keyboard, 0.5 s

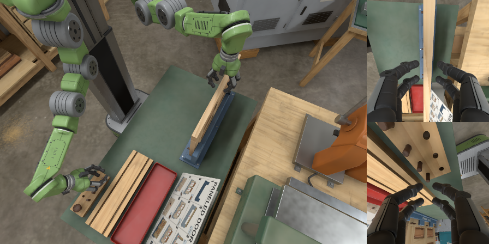R -368 896 141, 41 87 28, -57 0 82, 18, tips 18 -17 147, 18 17 146, -18 17 147, -18 -17 147. L 158 615 457, 3 100 -2, 88 -4 -47, 35, tips 19 25 146, 18 -26 147, -18 -26 147, -18 25 147. Base. Camera 972, 1 91 42, 100 -1 0

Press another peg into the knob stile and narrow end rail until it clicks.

R> d5 f21 w3 L> x1
